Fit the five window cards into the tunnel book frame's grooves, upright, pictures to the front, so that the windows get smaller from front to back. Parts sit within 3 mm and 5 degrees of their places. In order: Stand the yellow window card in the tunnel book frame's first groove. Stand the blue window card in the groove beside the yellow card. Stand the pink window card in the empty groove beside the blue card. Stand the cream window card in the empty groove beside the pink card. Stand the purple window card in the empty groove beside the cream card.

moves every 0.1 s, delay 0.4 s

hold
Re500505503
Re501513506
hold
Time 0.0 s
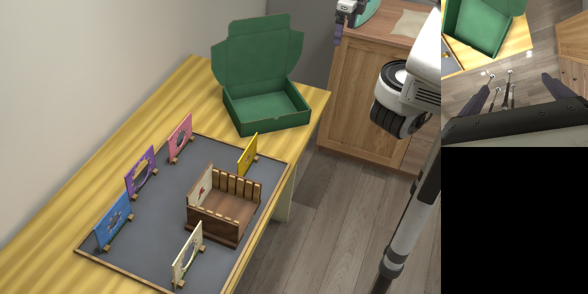C543 R597684575500600500552500586110e672643528

hold
Re500503502
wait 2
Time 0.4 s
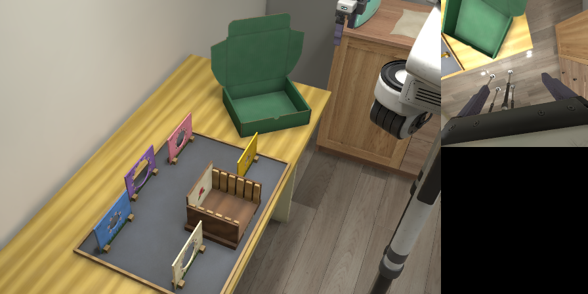C543 R597684575500600500551500586110e673646529

hold
hold
B500504500
B499511500
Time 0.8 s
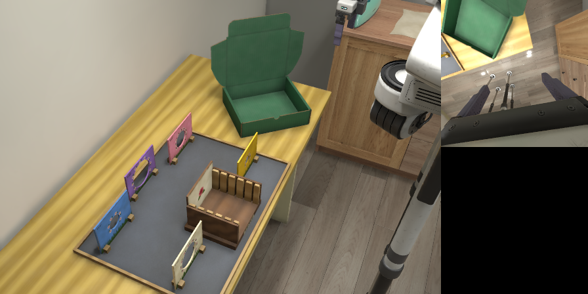C543 R597684575500600500552500586110e673647530

B498520500
B498528500
B497534500
B497537499
B497538499
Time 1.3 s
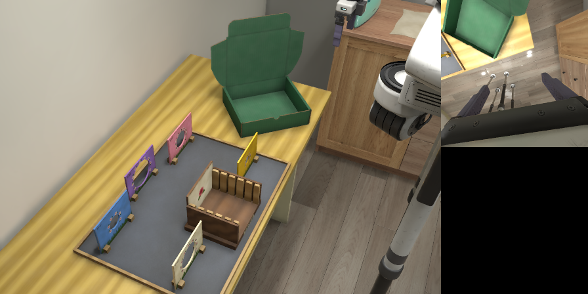C543 R595685572500600500552500586110e671647526

B497536499
B497531500
B498524500
B499516500
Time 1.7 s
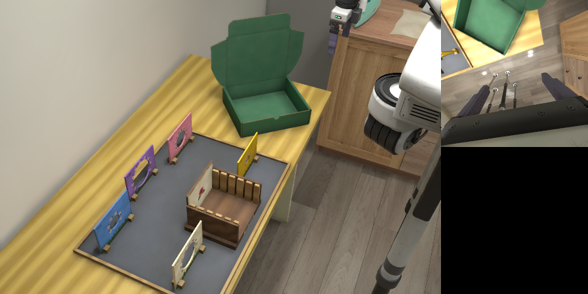C543 R589684558500600500552500586110e664647513

B499508500
hold
hold
hold
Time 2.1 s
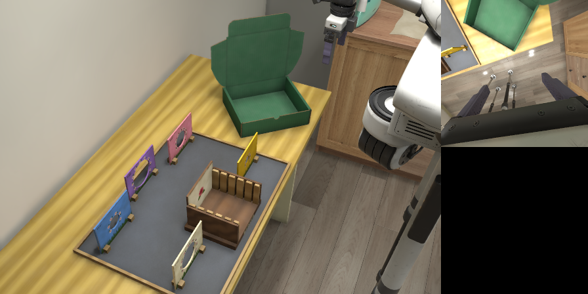C543 R584684548500600500552500586110e660647503

hold
hold
hold
hold
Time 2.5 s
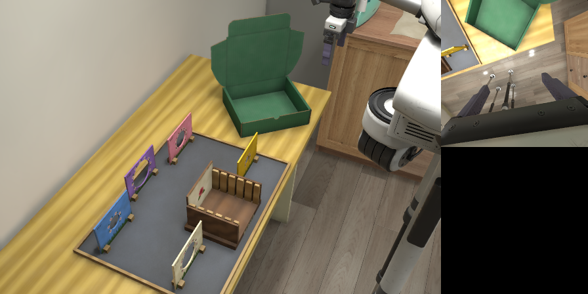C543 R584684548500600500552500586110e660647502

R491504493500496500460
R482508486500492500460
R473512479500487500460
R470514476500483500500e489504513
R469514476500481500460e487504514
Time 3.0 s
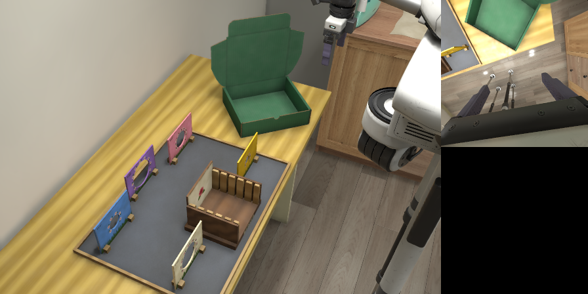C543 R584685548500600500551500586110e659647503

R472513478500480500460e487505514
R474512479500480500470e486507515
R475511480500480500500e485506515
R476510481500480501500e483507515
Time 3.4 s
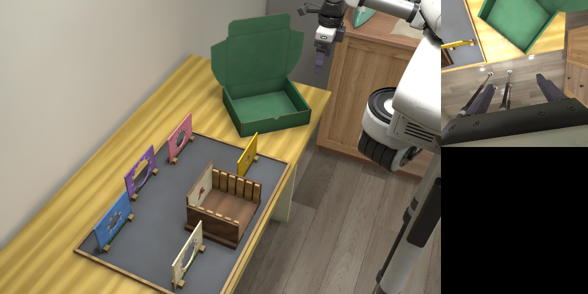C543 R573690539501600500533500594075e655649508

R477510482500480501500e484507514
R477510483500481500500e483505514
R477511483500481500500
R478510482499481500500
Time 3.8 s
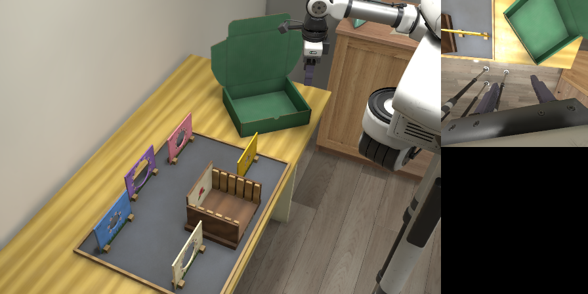C543 R562695530501600501504499600052e649652514

R478510482499480500500
R478510483500480500500
R478510483500480500500e479503512
R478510482500481500500
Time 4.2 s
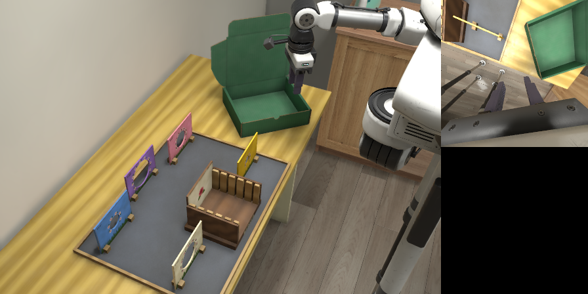C543 R552699523500600501476499597040e641654520

R477510481500481501500
R475511481500480501500
R475512481500480500500
R474513480500480500500e468506511
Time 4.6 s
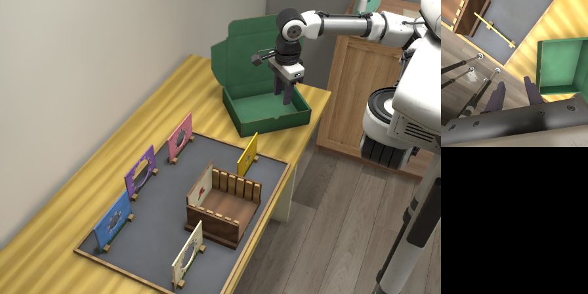C543 R543703516501600500450500586040e631656526

R474516479500481500500e467507510
R475524480500481500500e467511509
R476531482500482500500e469515508
R483534487500487501500e478516505
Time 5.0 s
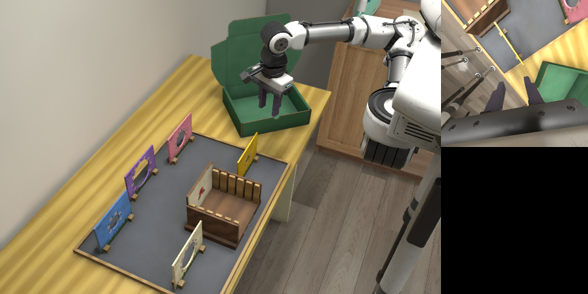C543 R533708508500600500427500569040e619659531

R490532492500492501500
R496525496
R498517498
R500509500
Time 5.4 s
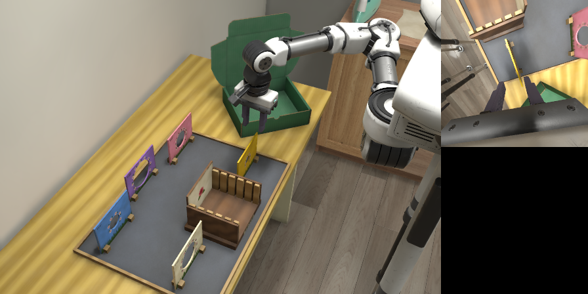C543 R523719500501600500412500547040e606665534

hold
hold
hold
hold
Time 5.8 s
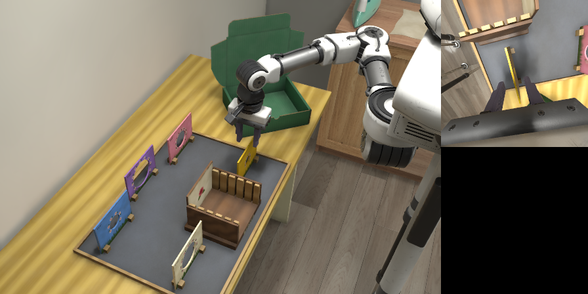C543 R521728498500600500410500543040e605669535

R500511501500500500477
R501521501
R501522500
R501516500
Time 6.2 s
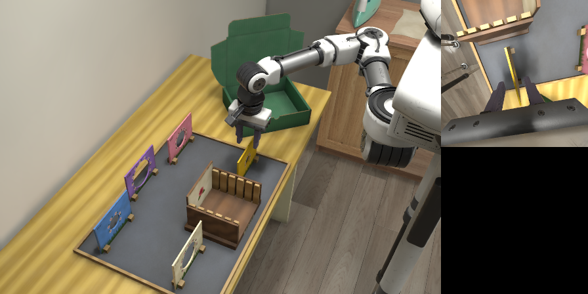C543 R521728498500600500410500543040e605669535

R501509500
R500503500e500498500
hold
R500500500500500500483
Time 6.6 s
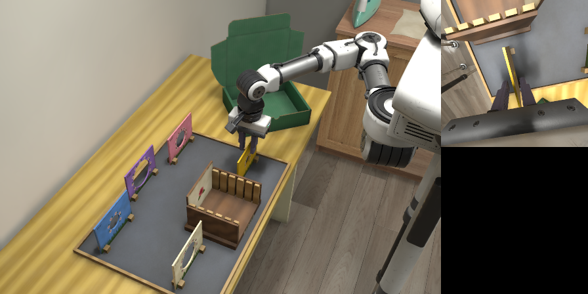C543 R522736498500600500410500543017e605674535

R500500500
hold
hold
hold
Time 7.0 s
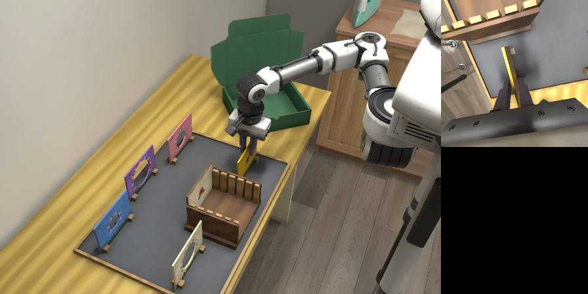C543 R522737498500600500410500543017e605673535

hold
hold
hold
R500490500
R500478500
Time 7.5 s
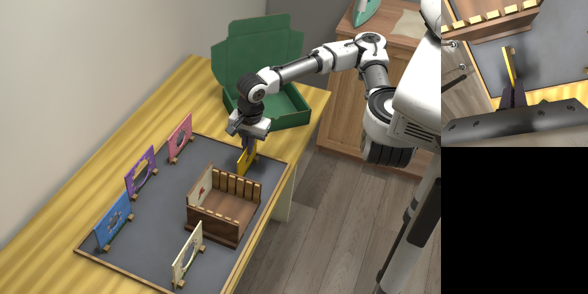C543 R522737498500600500410500543004e605673535

R500464500
R500455500e500477498
R499449499e498473497
R498448497e495472496
R492451490e486473496
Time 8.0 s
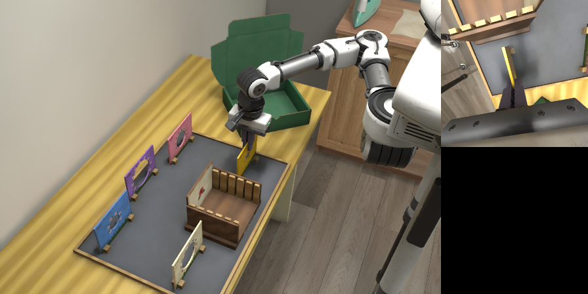C543 R522729498500600500410499543004e605670534

R485457481e476474496
R477469471e464478496
R472482463e456483495
R469492458e450486492
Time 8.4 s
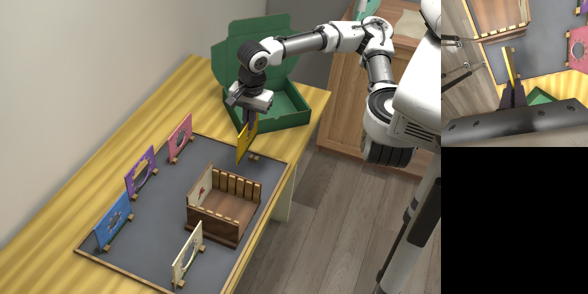C543 R520708497500600500410500543004e603658533

R469498457e450489490
R469500458499499500500e451490487
R471501460
R474503465
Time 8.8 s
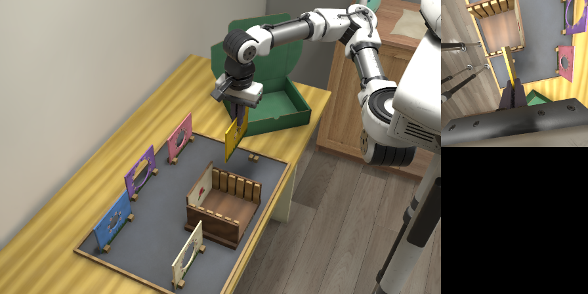C543 R510698482500600500410500543004e586650531

R479507472500500500500
R486510481
R492512489e487502495
R496509495e495500498
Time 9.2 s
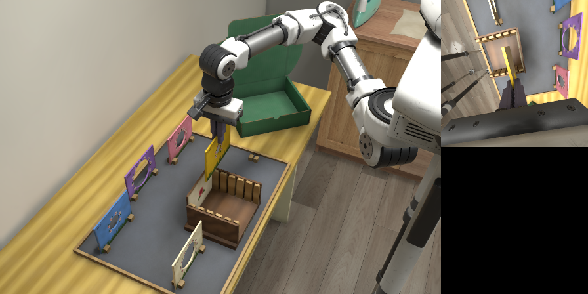C543 R498699466500600500409500542004e566647525

R499506498
R500503500
hold
hold
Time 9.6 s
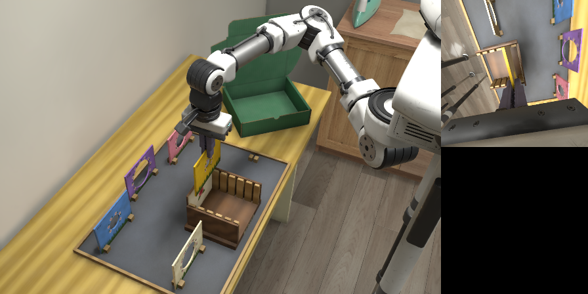C543 R494703460501600500409501542004e559648522

R500500500
hold
hold
R501508501
R502517501500501500500
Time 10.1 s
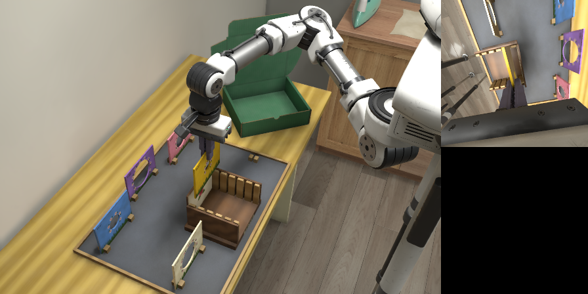C543 R494704460500600500409500542004e559648523

R502521501
R501520501
R500517500
R501514500e499503500
R500516500
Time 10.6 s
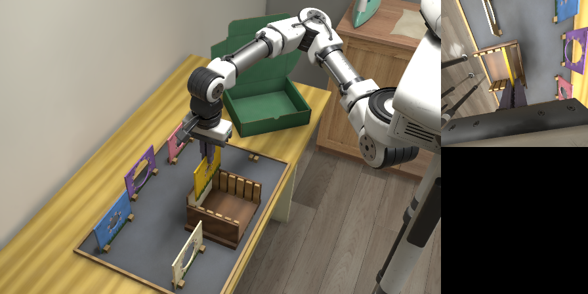C543 R494709460500600500410501543004e559651523

R500521500
R500526499
R500529500
R500527500e497511501
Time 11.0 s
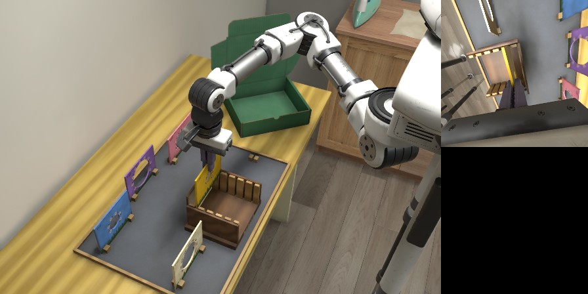C543 R494716461500600500410500543004e559654524

R501522500e498506500
R501515500e499504500
R500510500e499507501
R500506500e499503500
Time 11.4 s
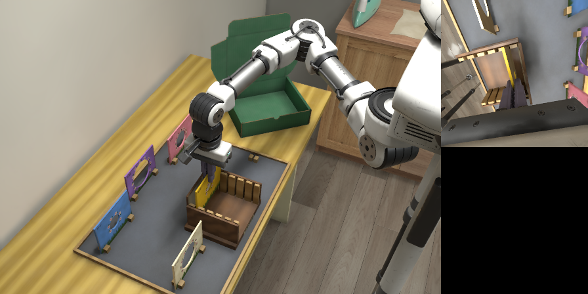C543 R494727460501600500410501543004e558660525

R500504500e499502500
hold
R500502500
hold
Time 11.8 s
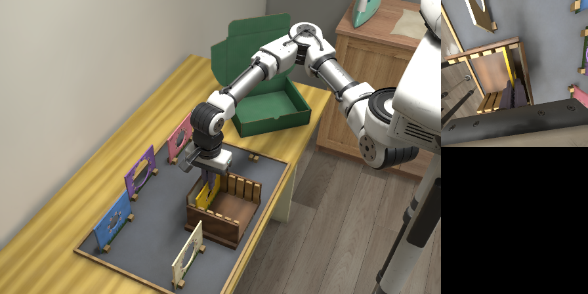C543 R494732460500600500410500543004e557661525

hold
R500500500
hold
hold
hold
